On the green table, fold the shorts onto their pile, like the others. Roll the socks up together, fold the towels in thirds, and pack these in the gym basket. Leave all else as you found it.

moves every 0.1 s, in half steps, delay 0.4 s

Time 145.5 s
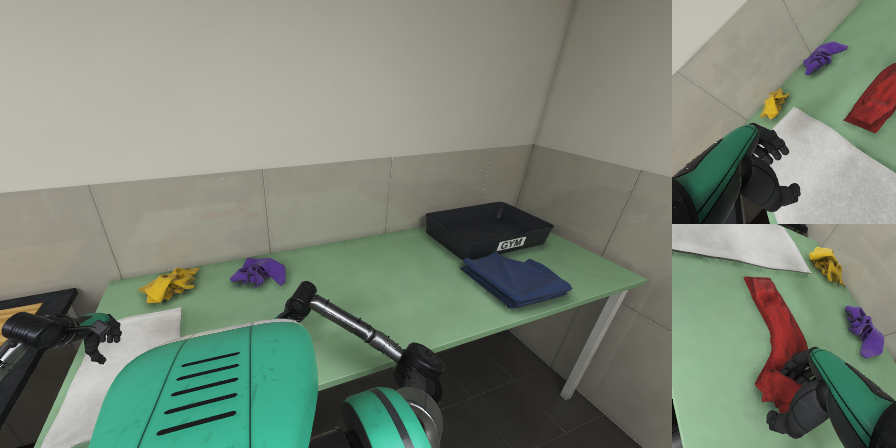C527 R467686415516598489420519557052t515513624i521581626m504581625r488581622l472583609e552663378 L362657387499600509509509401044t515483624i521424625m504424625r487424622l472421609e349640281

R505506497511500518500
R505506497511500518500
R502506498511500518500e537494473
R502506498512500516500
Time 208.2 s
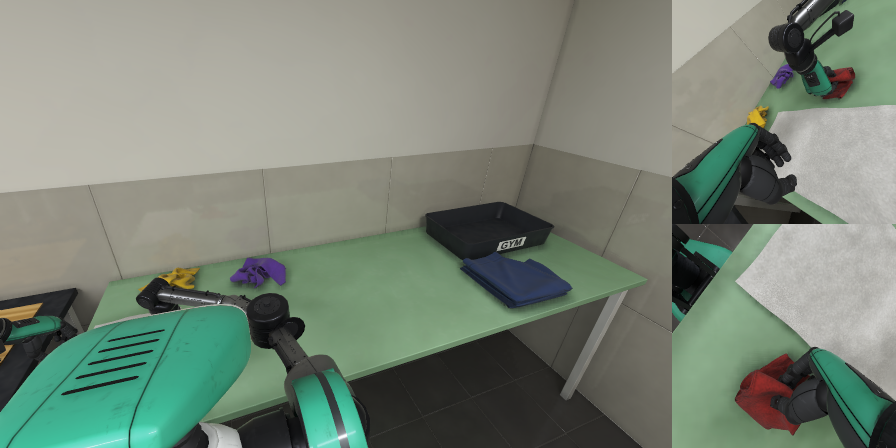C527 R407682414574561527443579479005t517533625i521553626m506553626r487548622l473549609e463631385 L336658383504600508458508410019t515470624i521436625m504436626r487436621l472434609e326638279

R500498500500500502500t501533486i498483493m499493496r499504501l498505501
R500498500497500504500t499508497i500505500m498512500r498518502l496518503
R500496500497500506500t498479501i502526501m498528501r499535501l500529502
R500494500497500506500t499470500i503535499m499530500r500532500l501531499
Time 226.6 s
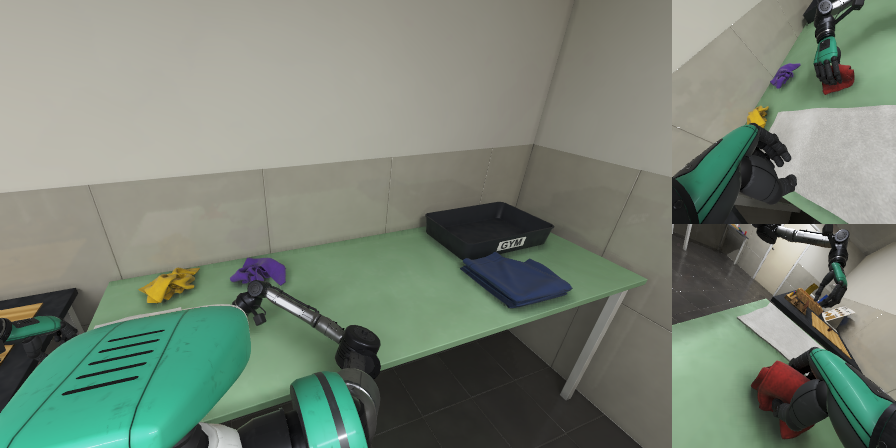C527 R415687415478597490411476460016t515531623i521562625m504562624r487560622l472561609e515660390 L336658383504600508458509410019t515470624i521436625m504436626r487436621l472434609e326638279

Rt500504500i500494499m500497500
Rt500504500i500495499
R500504500t500504499
R500506500t500505499r500497500l501499500
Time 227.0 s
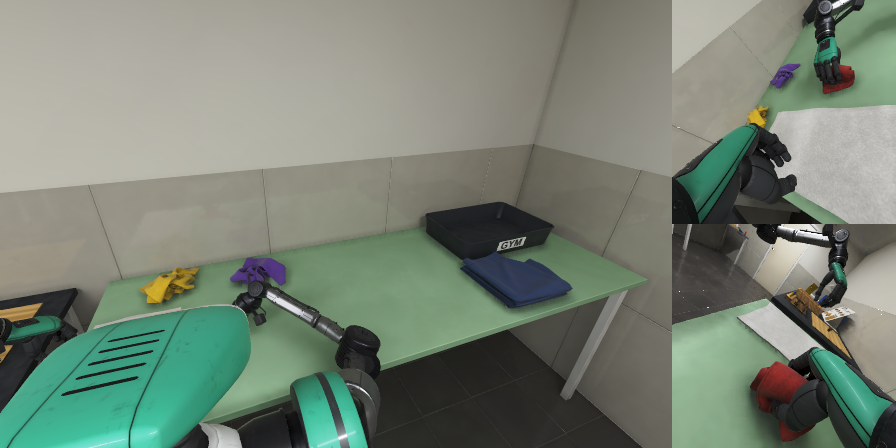C527 R415688415478597490411476460018t515527624i521561625m504560625r487556622l472556609e515660390 L336658383504600508458509410019t515470624i521436625m504436626r487436621l472434609e326638279

Rt500505499i500496499
R502506500t500504500
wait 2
R500506500l500499500
Rr500498499
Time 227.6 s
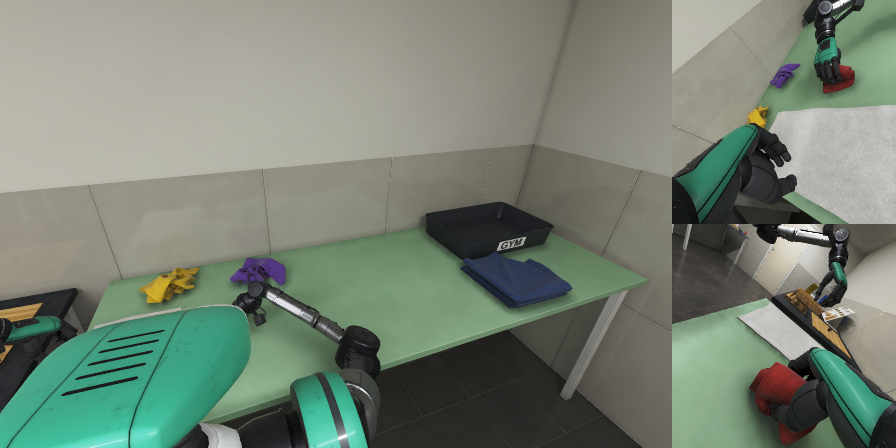C527 R415688415478597490412476460020t515524625i521560626m504559625r487554623l473554609e515660390 L336658383504600508458509410019t515470624i521436625m504436626r487436621l472434609e326638279

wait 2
R502504500t500513497i499492498m501496499
R502502500t502525493i499486496m501493498
Rt503536486i499480492m501489496
R500502500t504538484i499478491m500489495r501497499l500499500
Rt504537484m500489495
R500502500i499477490m501488495r500496499l500499500
R500498500t504536484r500495499l500498500
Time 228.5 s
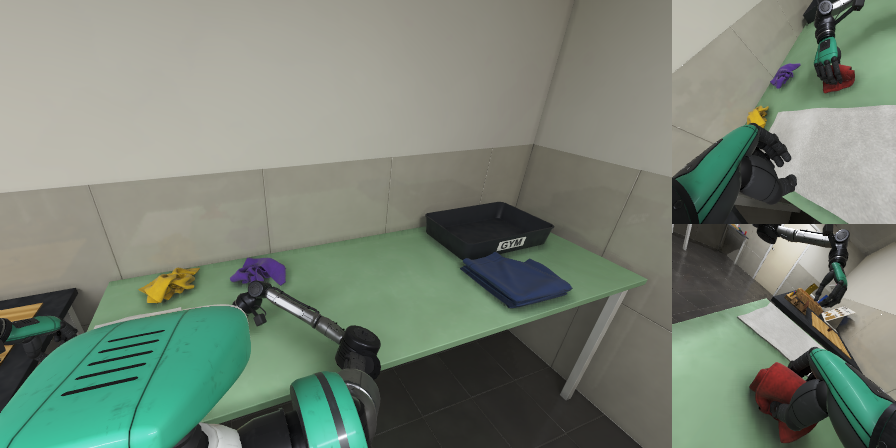C527 R415688415478597490412476460016t516527624i521558626m504558625r487554622l473553609e516660390 L336658383504600508458509410019t515470624i521436625m504436626r487436621l472434609e326638279

R500492500t504537484i502476490m501487495
R502484500i499476490r502493497l500498500
R502474500t503538483r502493497
R500464500t503539483i499475489m501487494l500498500
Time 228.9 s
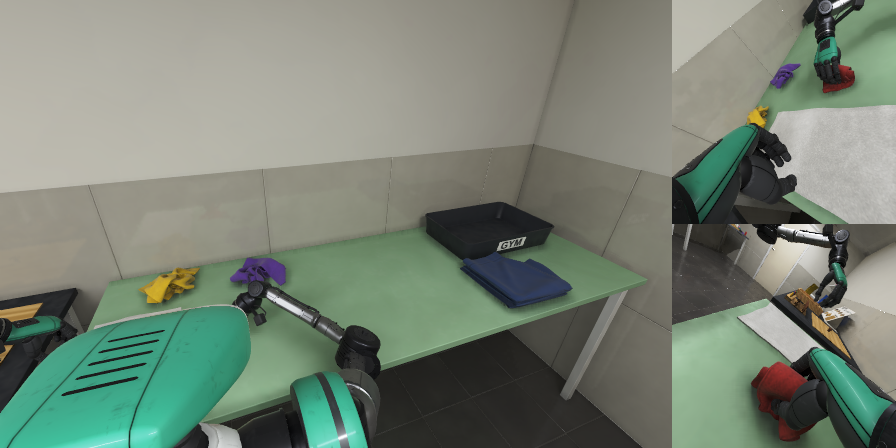C527 R415687415478597490412476460013t516529624i519558626m504557625r487553623l472552609e515660390 L336658383504600508458509410019t515470624i521436625m504436626r487436621l472434609e326638279

R500458498i498475489e499476508
R500454498m501487494
R500454500t503540482i499474489
R500460500
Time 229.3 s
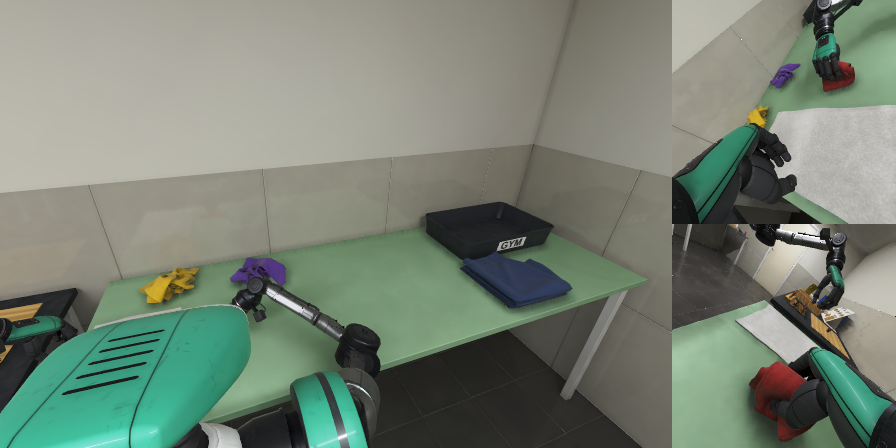C527 R415684415478597490411476460012t517529624i521558627m504555626r488550622l472550610e515659391 L336658383504600508458508410019t515470624i521436625m504436626r487436621l472434609e326638280

R500468500i498474489m500487494
R500478500t503541482m500486494
R500484500i498473489
Rt503542481i497473488
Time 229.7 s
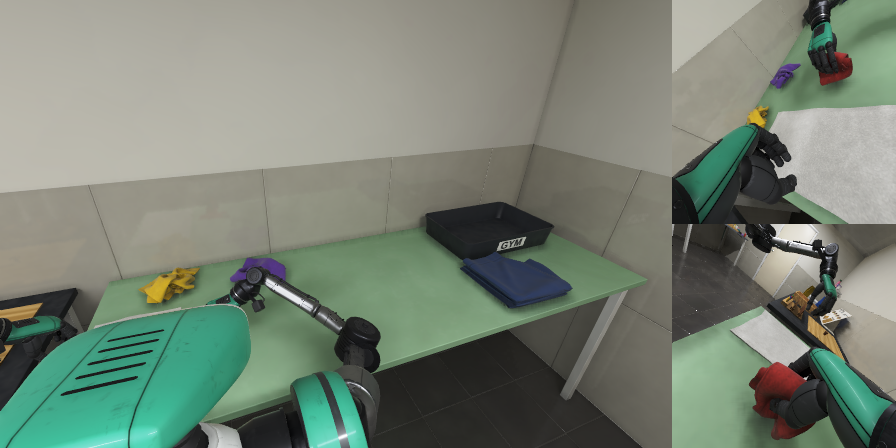C527 R415675415478597490411476460012t517529625i521557627m504555626r488550622l472549609e515655392 L336658383504600508458509410019t515470624i521436625m504436626r487436621l472434609e326638279

Rt503543481i497472488m504486493
Rt503544481
hold
hold
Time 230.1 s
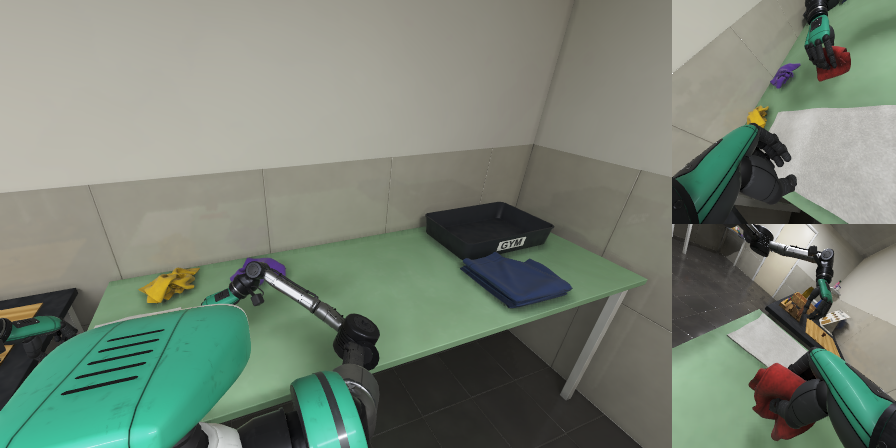C527 R415671415478597490412476460012t517528625i521556627m501553626r488549622l472549609e514653393 L336658383504600508458508410019t515470624i521436625m504436626r487436621l472434609e326638279

hold
hold
hold
hold
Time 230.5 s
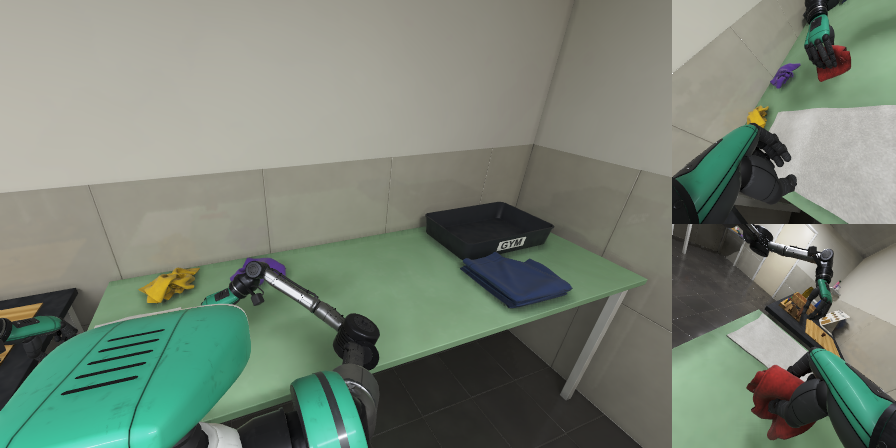C527 R415671415478597490411476460012t518526626i522553627m509552626r488549621l472549609e514653393 L336658383504600508458508410019t515470624i521436625m504436626r487436621l472434609e326638279

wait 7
R501492506500506500500
R502482514500516502500
R502470527500526502500
R503464535500532502500
R504462539499534504500
R506464539501536504500
R506466539502536502500
R508470542500536502500t504546480e520478501
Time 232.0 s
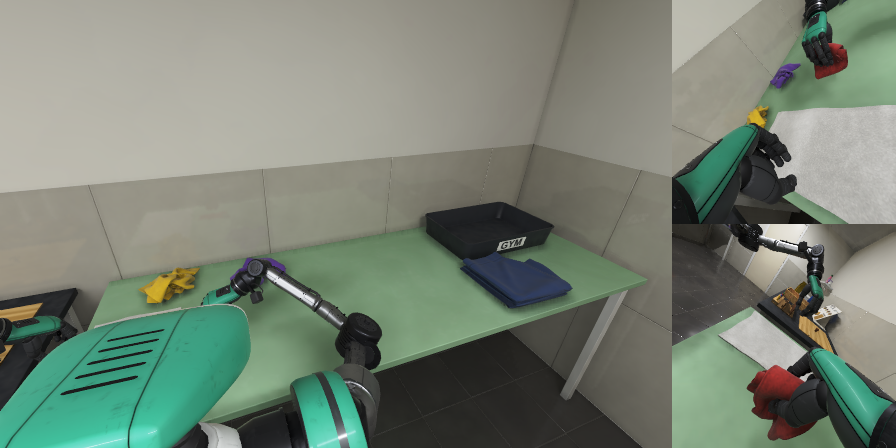C527 R415668418477597492408475469012t518526626i522553627m509552626r488549621l472549609e516652393 L336658383504600508458508410019t515470624i521436625m504436626r487436621l472434609e326638279

R511474544500536502500
R513480547500536502500
R515482549502536502500
R517488549502538502500
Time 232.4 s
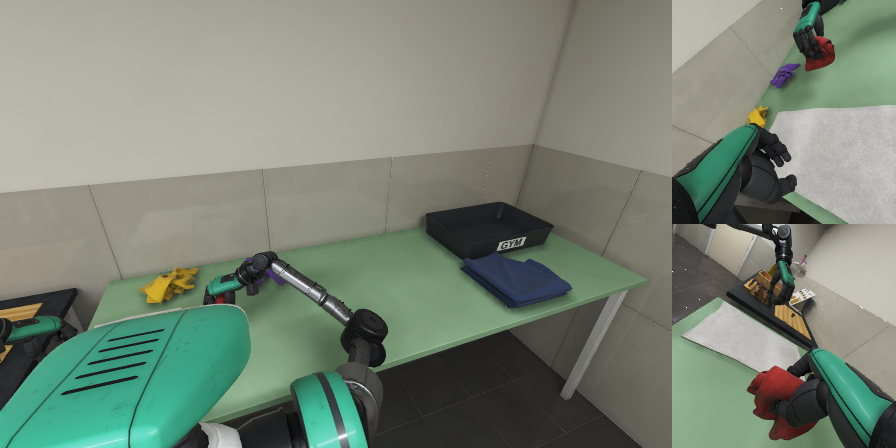C527 R416660426474596498404473492012t516526626i523553627m509553627r488549622l472549609e519648393 L336658383504600508458508410019t515470624i521436625m504436626r487436621l472434609e326638279

R519488549502538500500
R517490549502536500500
R517490549502536500500
R517490549502536502500
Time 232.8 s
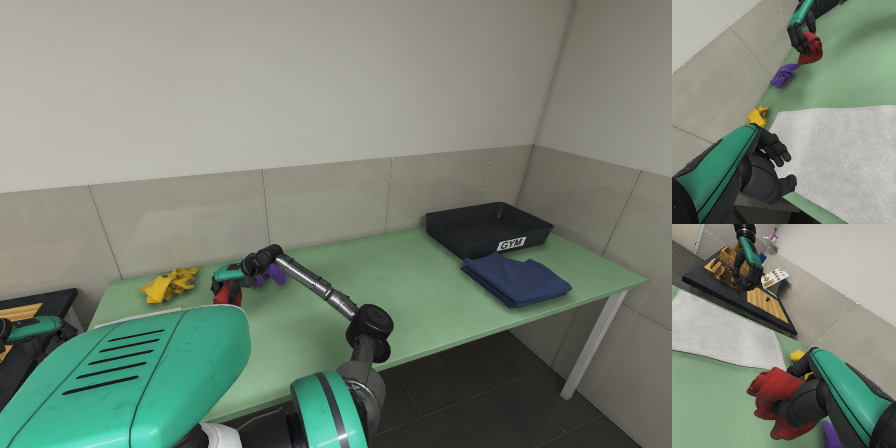C527 R418656436473596504405472517012t514526626i523553626m509553627r488550622l472549609e523645393 L336658383504600508458509410019t515470624i521436625m504436626r487436621l472434609e326638279

R517488549502538502500
R519490549502538500500
R517488549502536500500m496485493e493482503
R517488549500536500500
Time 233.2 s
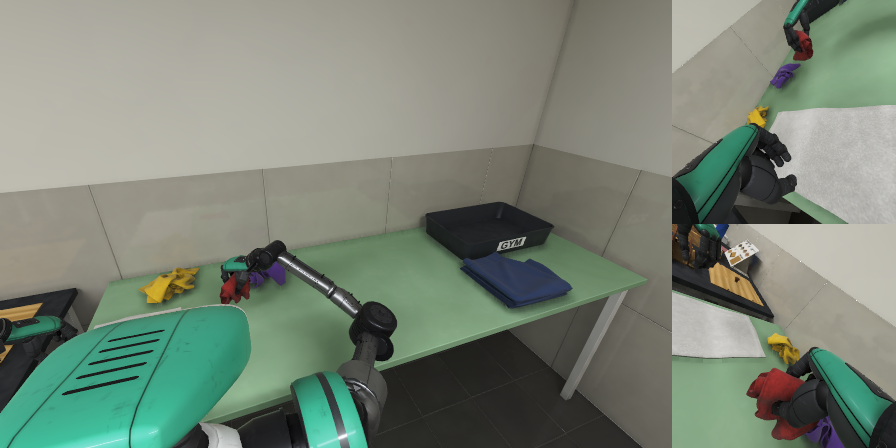C527 R422654446474596512413472540012t512526626i523553626m509553627r488550622l472549610e524643393 L336658383504600508458508410019t515470624i521436625m504436626r487436621l472434609e326638279

R517488549500536502500
R517490549502536502500t510547480
R517490549502538500500
R515490547502536500500
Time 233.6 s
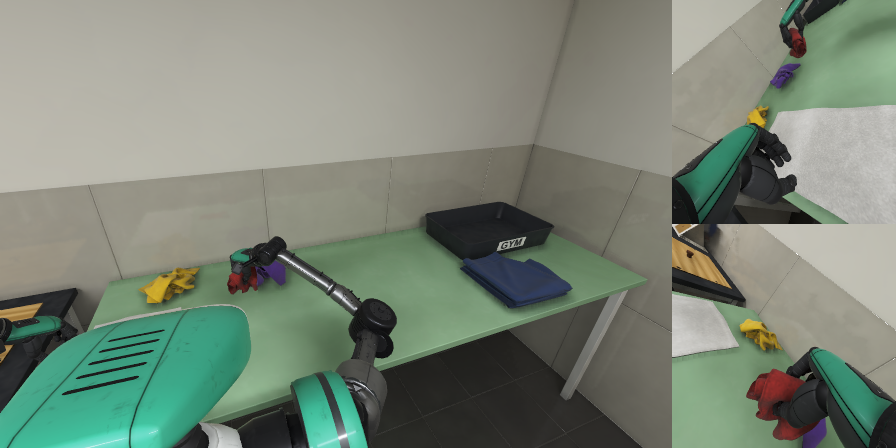C527 R426652457477596519426471560011t510526625i522552626m510553627r488551622l472549610e524640393 L336658383504600508458508410019t515470624i521436625m504436626r487436621l472434609e326638279

R511490534502526500500t511547480
R507494521502516500500m496484492
R505498509500508500500
R502498502i496477489
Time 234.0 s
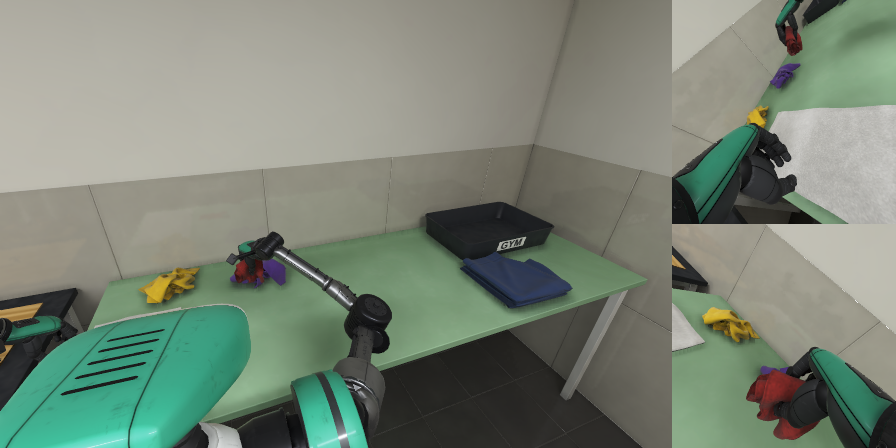C527 R429650467482595524444470577011t508526625i522551626m509553628r488552623l472549610e520638394 L336658383504600508458508410019t515470624i521436625m504436626r487436621l472434609e326638279

Rt513548480i496476488m505484492
hold
hold
hold
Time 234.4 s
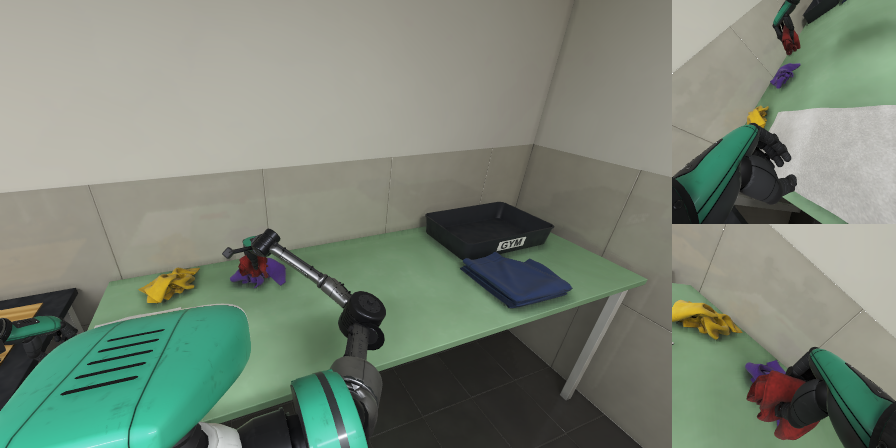C527 R431649473485595527455469584011t507526625i522551626m500553627r488551622l472549610e517637395 L336658383504600508458508410019t515470624i521436625m504436626r487436621l472434609e326638279

B500497500
B500494500
R502500500500502500500 B501489500
B501485500
B502480500
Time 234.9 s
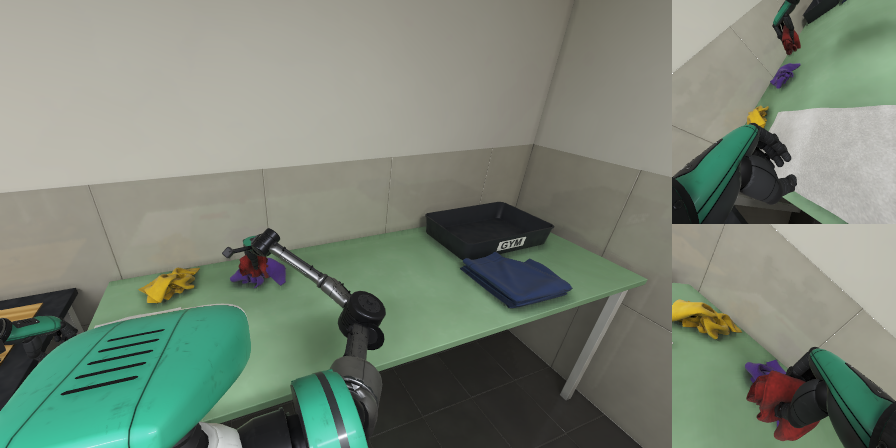C527 R431649473485595527455469584011t507526625i522551626m501552628r488551622l472549610e517637395 L336658383504600508458508410019t515470624i521436625m504436626r487436621l472434609e326638279

B502476500
R502498500 B502472500
B502468500
B502464500
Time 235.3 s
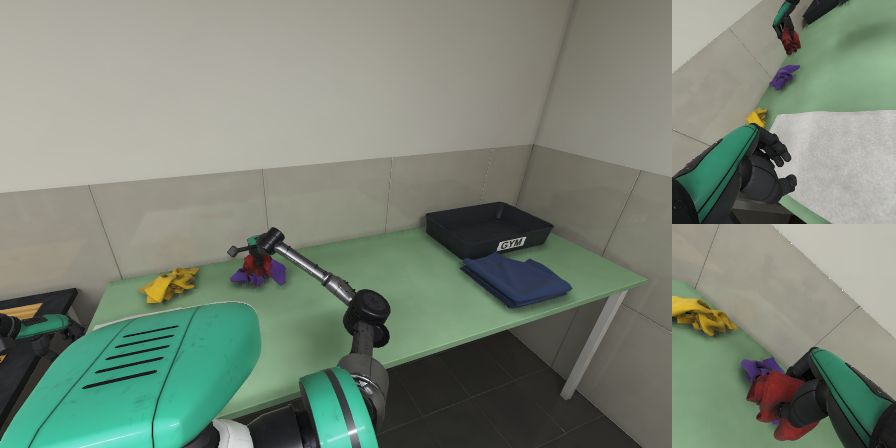C527 R435649475486595527455470584011t507526625i522551626m501552628r488551622l472549610e521637397 L340658385504600508458509410019t515470624i521436625m504436626r487436621l472434609e330638281

B503459500
B503456500
B504452500
B503449500
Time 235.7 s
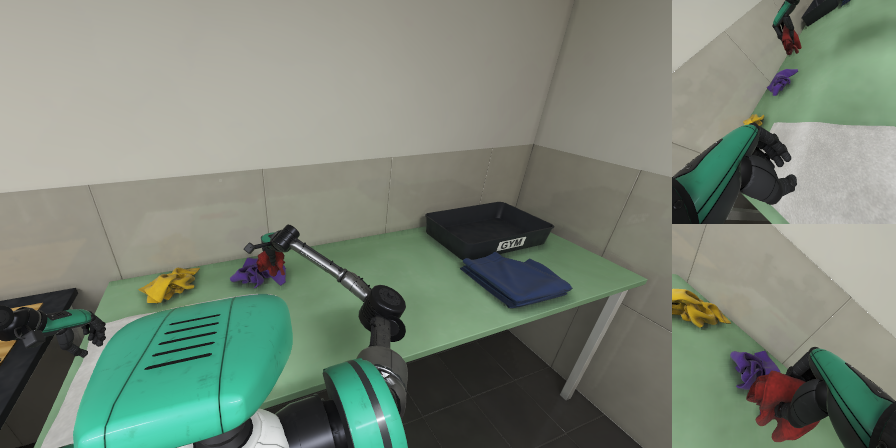C527 R446649479486595527455470584011t507526625i522551626m501552628r488551622l472549610e531637401 L351658390504600508458509410019t515470624i521436625m504436626r487436621l472434609e340638285

B504445500
B504442500
B504439500
B504437500
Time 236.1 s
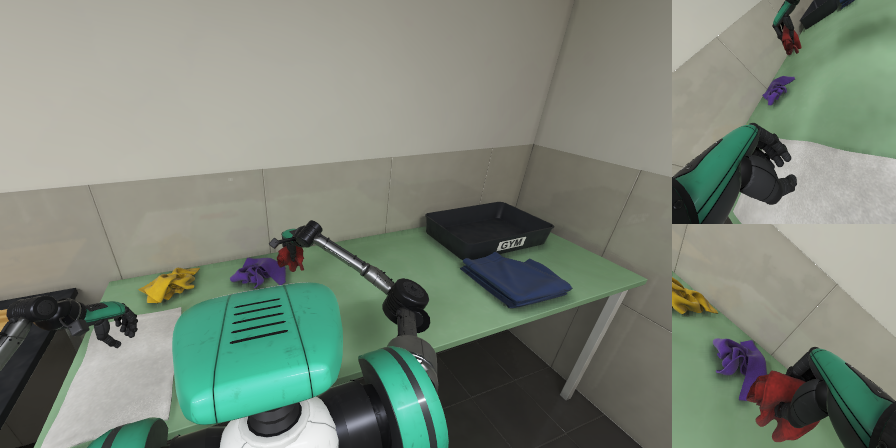C527 R463649487486595527455470584011t507526625i522551626m501552628r488551622l472549610e547637409 L368658397504600508458509410019t515470624i521436625m504436626r487436621l472434609e356638293

B505434500
B505431500
B505429500
B505427500
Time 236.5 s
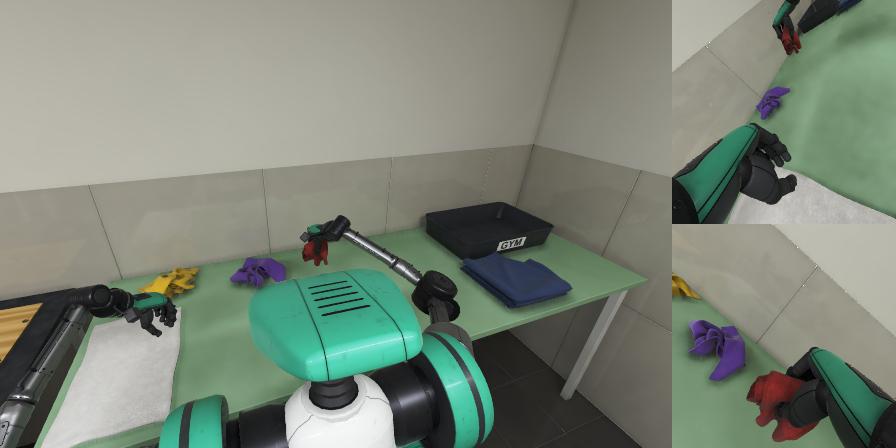C527 R485649497486595527455470584011t507526625i522551626m501552628r488551622l472549610e568637418 L390658407504600508458508410019t515470624i521436625m504436626r487436621l472434609e377638302

B505425500
B505423500
B506422500
B506420500
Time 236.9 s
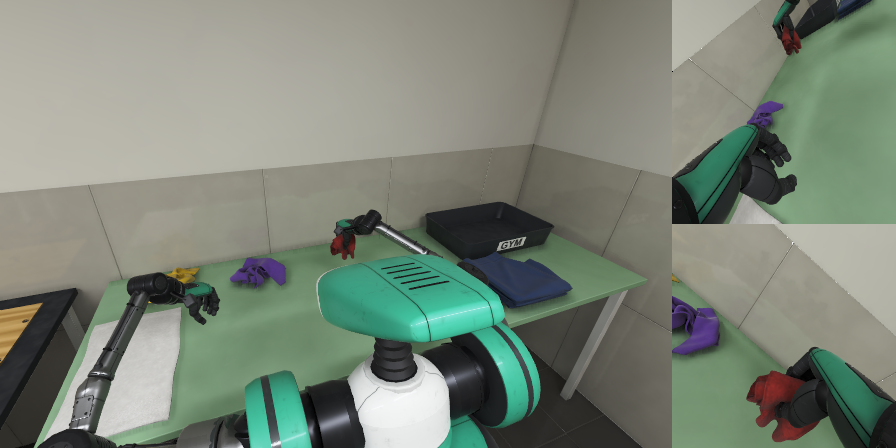C527 R511649508486595527455470584011t507526625i522551626m501552628r488551622l472549610e593637429 L416658418504600508458509410019t515470624i521436625m504436626r487436621l472434609e402638313

B505420500
B505419500
B506419500
B506418500
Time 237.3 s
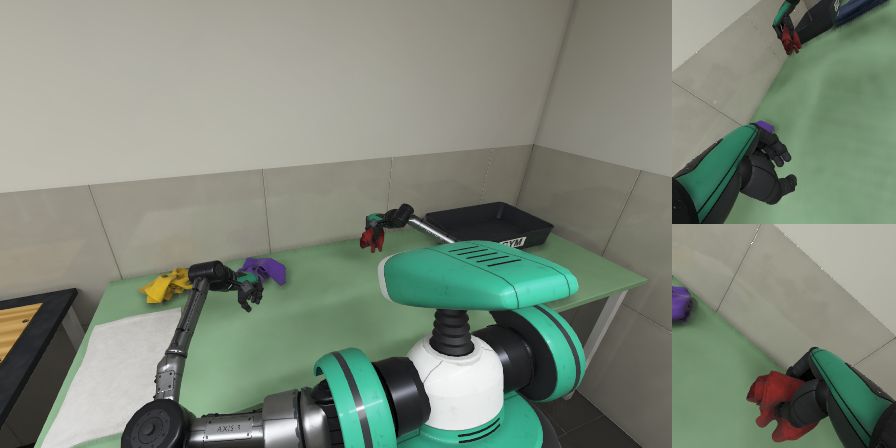C527 R539649521486595527455470584011t507526625i522551626m501552628r488551622l472549610e621637442 L444658431504600508458509410019t515470624i521436625m504436626r487436621l472434609e431638326

B506418500
B505419500
B506419500
B505420499
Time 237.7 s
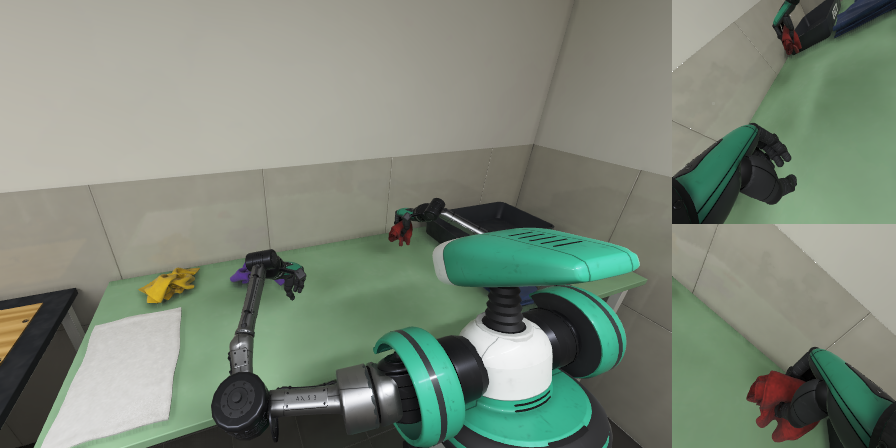C527 R569649534485595527455470584011t507526625i522551626m501552628r488551622l472549610e651637455 L474658444504600508458509410019t515470624i521436625m504436626r487436621l472434609e461638339

B506421500
B505422500
B506423500
B505425500
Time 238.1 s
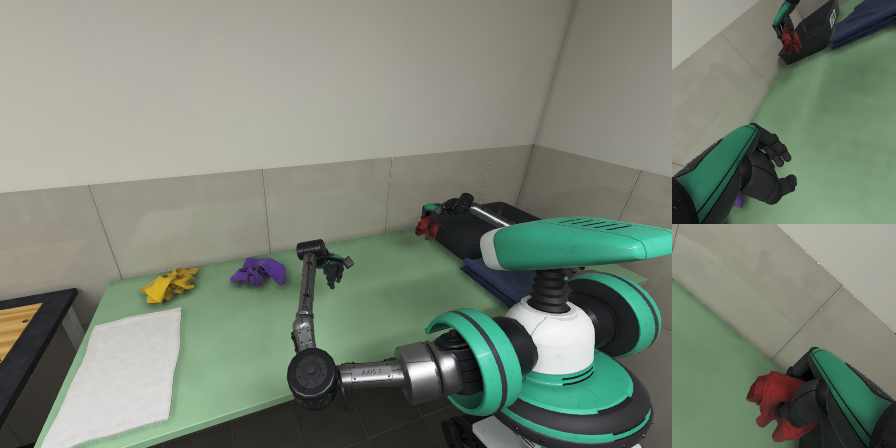C527 R600649548486595527455470584011t507526625i522551626m501552628r488551622l472549610e682637469 L505658458504600508458509410019t515470624i521436625m504436626r487436621l472434609e491638353

B505427500
B505429500
B505432500
B504434500
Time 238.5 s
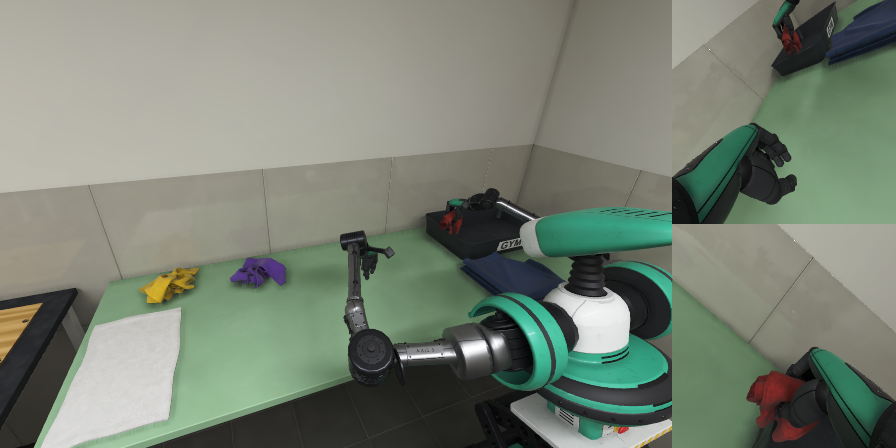C527 R629649561485595527455470584011t507526625i522551626m501552628r488551622l472549610e711637482 L534658471504600508458508410019t515470624i521436625m504436626r487436621l472434609e520638366

B504437500
B504439500
B504443500
B504445500
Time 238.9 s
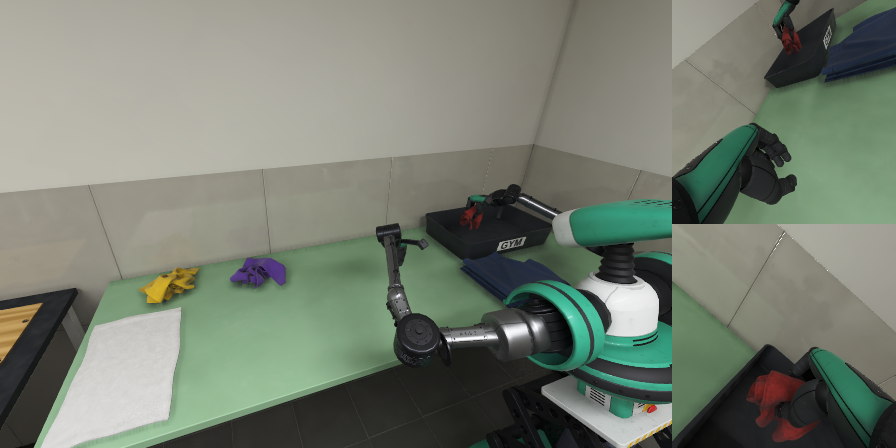C527 R655649572485595527455470584011t507526625i522551626m501552628r488551622l472549610e737637493 L560658483504600508458508410019t515470624i521436625m504436626r487436621l472434609e546638378

B504449500
B503452500
B503457500
B503461500
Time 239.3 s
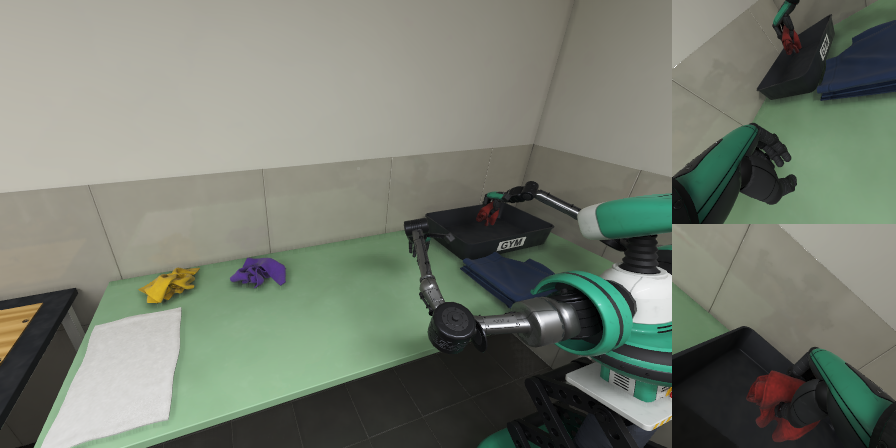C527 R677649582485595527455470584011t507526625i522551626m501552628r488551622l472549610e760637503 L582658492503600508458508410019t515470624i521436625m504436626r487436621l472434609e569638388

B503464500
B502468500
B502472500
B501477500
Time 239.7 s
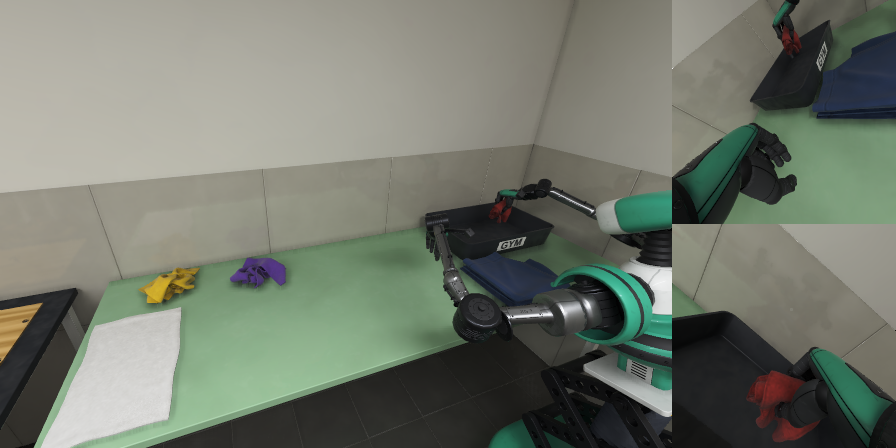C527 R694649590485595527455470584011t507526625i522551626m501552628r488551622l472549610e778637511 L599658500503600508458508410019t515470624i521436625m504436626r487436621l472434609e587638396

B501481500
B501485500
B501489500
B501494500
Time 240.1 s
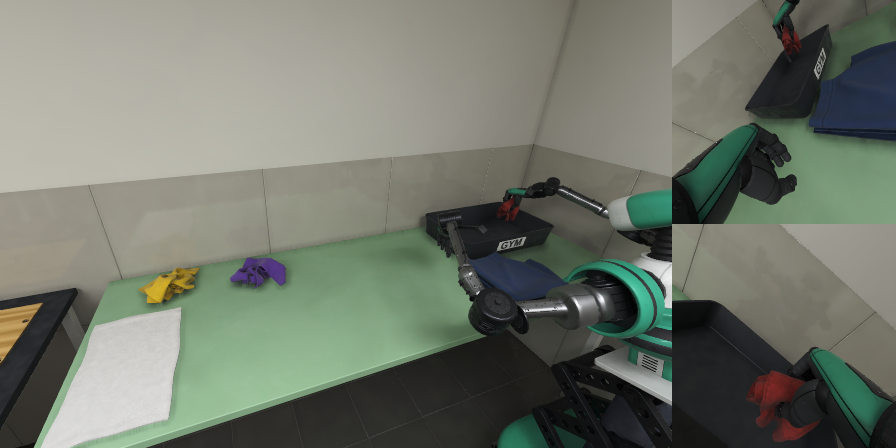C527 R706649595485595527455470584011t507526625i522551626m501552628r488551622l472549610e790637517 L611658505503600508458508410019t515470624i521436625m504436626r487436621l472434609e599638401

hold
hold
hold
hold
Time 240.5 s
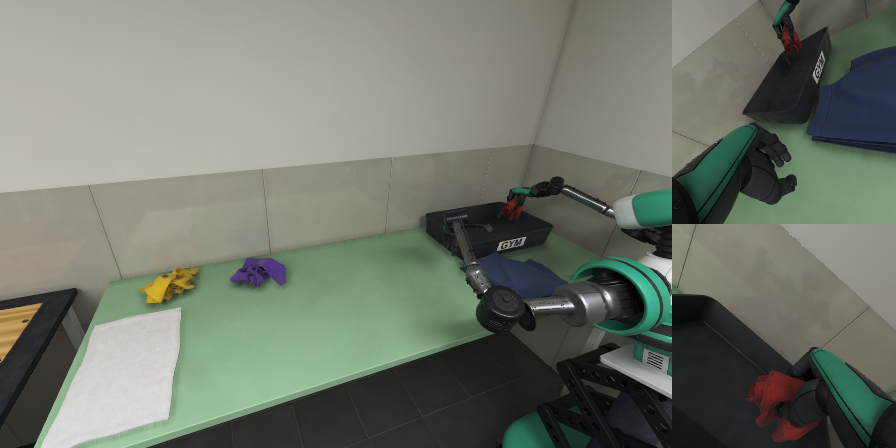C527 R711649597485595527455470584011t507526625i522551626m501552628r488551622l472549610e796637520 L616658508503600508458508410019t515470624i521436625m504436626r487436621l472434609e605638404

hold
hold
R503502509500502500500
R509508520500504500500
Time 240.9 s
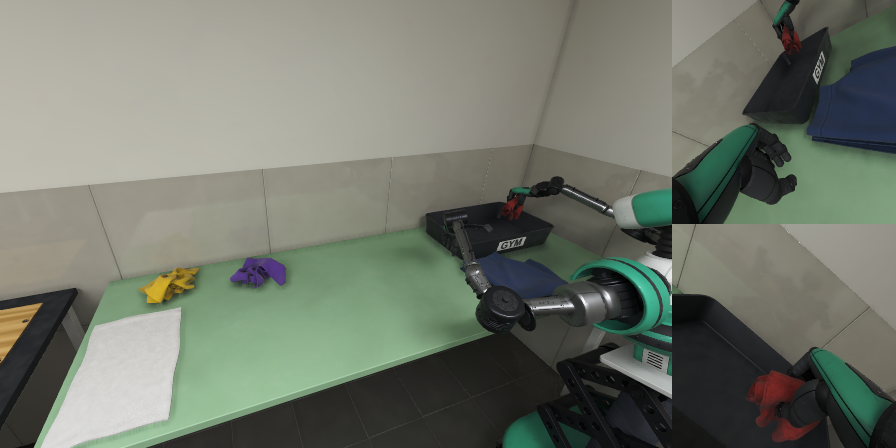C527 R711649597486595527455470584011t507526625i522551626m501552628r488551622l472549610e797637520 L616658508504600508458509410019t515470624i521436625m504436626r487436621l472434609e606638404

R515514533500506500500
R520518542500506500500
R521518546502506500500
R521518546502508500500
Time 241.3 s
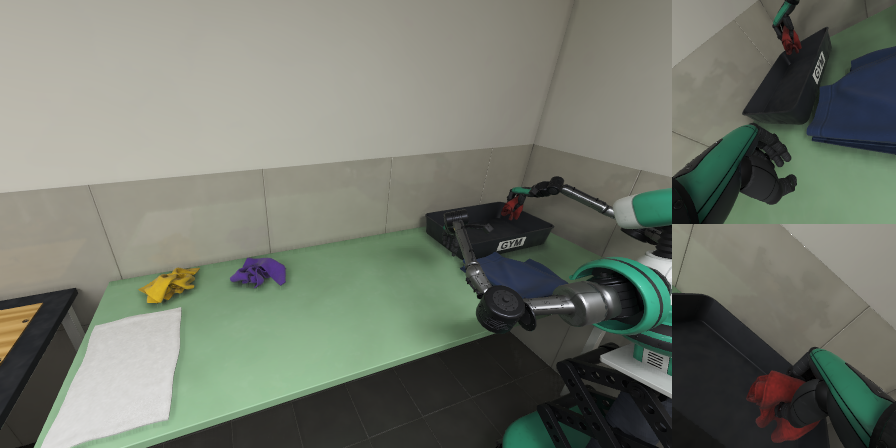C527 R711649598486595527456470584011t507526625i522551626m501552628r488551622l472549610e797637520 L616658508504600508458509410019t515470624i521436625m504436626r487436621l472434609e606638404

R521518546502508500500
R521518548500508500500
R521518548500508500500
R521518546502508502500
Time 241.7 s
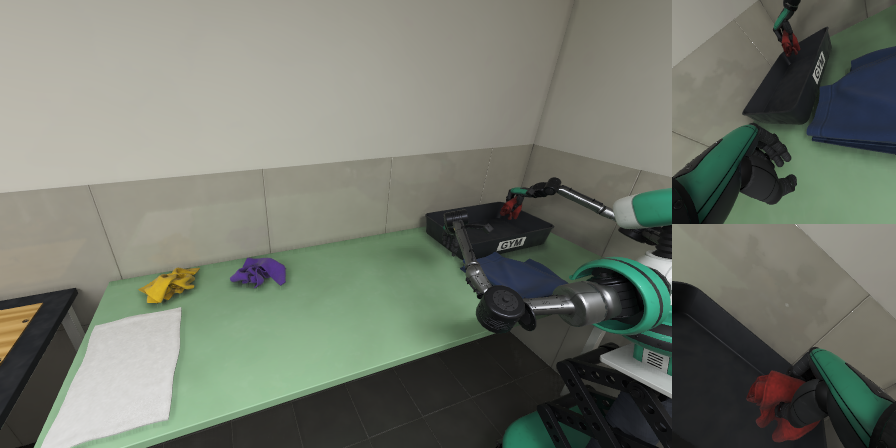C527 R715653607487595528459470586011t507526625i522551626m501552628r488551622l472549610e795637520 L616658508504600508458508410019t515470624i521436625m504436626r487436621l472434609e606638404

R519522545502508500500
R518526543502506500500
R511534536502504500500
R508542530
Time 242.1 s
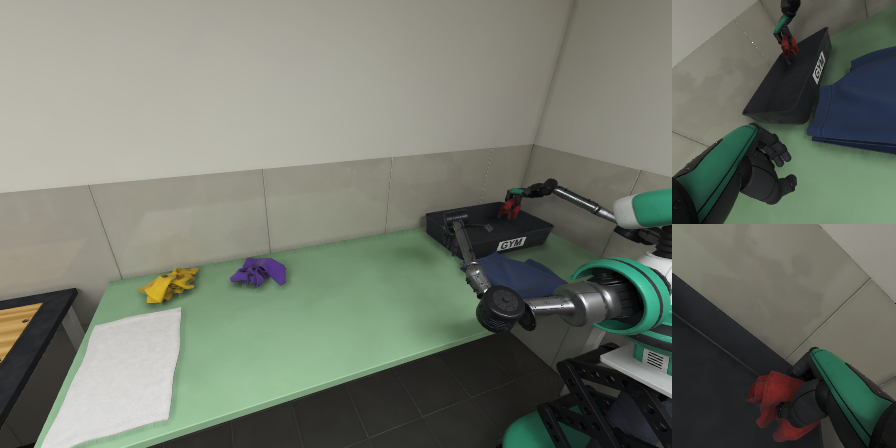C527 R719657616488595528463470588011t506526625i522550626m501552627r488551622l472549610e790638521 L616658508504600508458508410019t515470624i521436625m504436626r487436621l472434609e606638404

R503548523
R499550518
R498552514500502500500
R501552508
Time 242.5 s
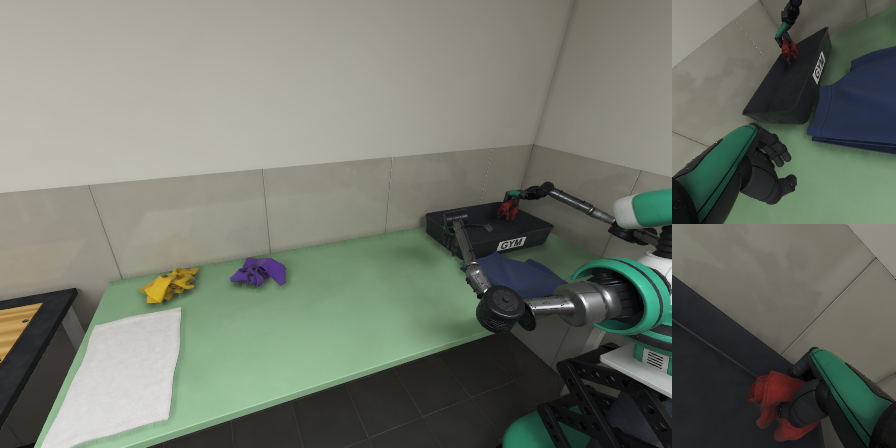C527 R723663625489595529466469589011t506526625i522550626m501552627r488551622l472549610e785638521 L616658508504600508458508410019t515470624i521436625m504436626r487436621l472434609e606638404

R505548495504502501500
R511546479e548530493
R515542468506500503500e564528492
R516536464e562526489
